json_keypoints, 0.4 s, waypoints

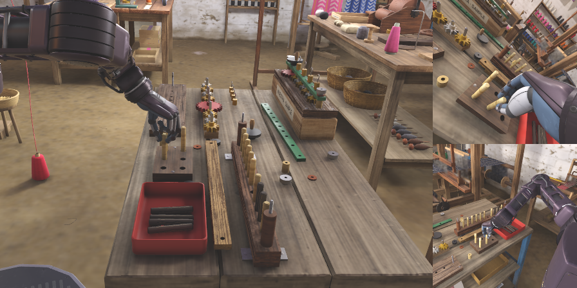R 456 -186 83, 1 0 -100, 94 -33 1, 8, tips 12 28 105, 20 49 105, 6 48 105, -8 33 55, -18 33 50. Base. Camera 218 -1013 482, 37 82 -43, 92 -39 5
{"arm": {"points": [455.0, -186.0, 203.4, 442.7, -181.5, 83.3, 468.7, -190.7, 83.4], "thumb": [12.3, 28.1, 104.5], "index": [19.9, 48.9, 105.4], "middle": [5.7, 47.6, 105.4], "ring": [-8.3, 33.3, 55.1], "little": [-18.3, 33.0, 50.0]}, "base": [0.0, 0.0, 0.000]}

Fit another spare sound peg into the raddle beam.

{"arm": {"points": [461.5, -188.5, 222.2, 452.1, -184.5, 102.2, 471.0, -191.2, 102.2], "thumb": [13.4, 38.2, 100.4], "index": [18.9, 44.4, 103.3], "middle": [4.6, 42.4, 102.3], "ring": [-8.3, 33.3, 53.1], "little": [-17.3, 33.0, 48.5]}, "base": [0.0, 0.2, 0.000]}
